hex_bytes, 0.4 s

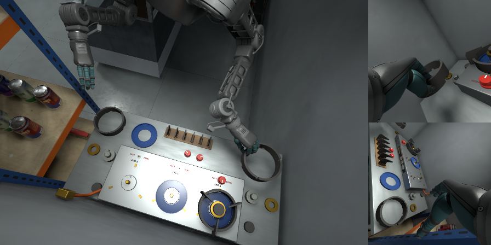R -371 622 478, -28 91 -30, 44 -15 -88, 96, tips 15 -12 123, 21 106 124, 4 106 125, -13 107 122. L 290 735 201, 32 90 -30, -66 44 61, 3, tips 16 -35 124, 21 -54 126, 4 -52 124, -12 -56 121. Base. Camera 917, 4 91 41, 100 -4 0

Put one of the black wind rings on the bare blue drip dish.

800800800800800800000800800800800800800800800800800800800C299B369C7F37BA78AFFF800800800800800800800800800800800800800800800
